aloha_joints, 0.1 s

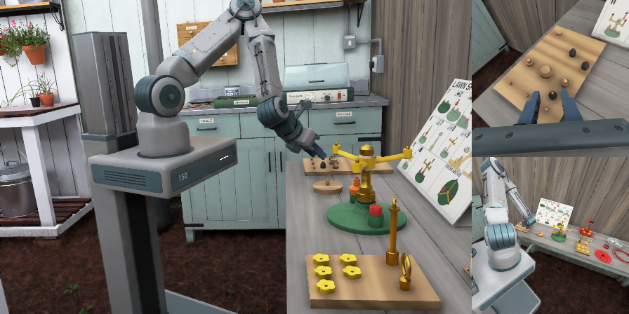R joints -72 52 -50 141 134 71 35, 414 285 62, 34 66 -68, 89 -46 0, 33. Torso joints 526. Base. Camera 810 -814 365, -52 82 -25, 85 52 -7
[-1.252, 0.905, -0.877, 2.454, 2.333, 1.232, 0.608, 0.30, 0.526, 0.000, 0.000, 0.000]

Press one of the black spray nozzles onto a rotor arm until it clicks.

[-1.233, 0.952, -0.838, 2.414, 2.370, 1.234, 0.609, 0.30, 0.526, 0.000, 0.000, 0.000]
